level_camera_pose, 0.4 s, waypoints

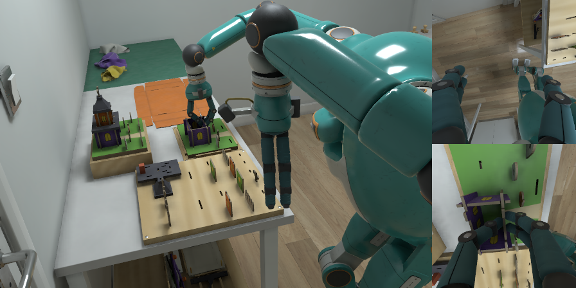R -87 570 1218, 4 100 1, 98 -4 21, 0, tips 0 -9 146, 12 9 147, -12 9 146. L 68 359 548, 0 100 0, 1 0 100, 126, tips 0 75 145, 12 -74 147, -12 -74 147. Base. Camera 631, -4 48 88, 100 7 0
R478643555504600501598496521000t500500500i500500500m500500500 L517590387500600500501500600126t500500500i500500500m500500500 B500500500

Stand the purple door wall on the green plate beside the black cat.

R478643555504600501598496521014t500493500i500505500m500507500
